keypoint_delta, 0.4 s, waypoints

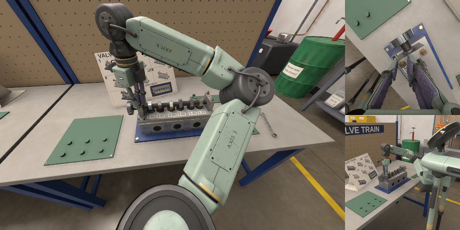R -134 283 356, 0 100 0, 43 0 90, 20. Base. Head -7 45. Camera 459, 0 70 71, 100 0 0

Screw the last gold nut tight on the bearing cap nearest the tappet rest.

R500500497539500502462500499 B500500500 E500500
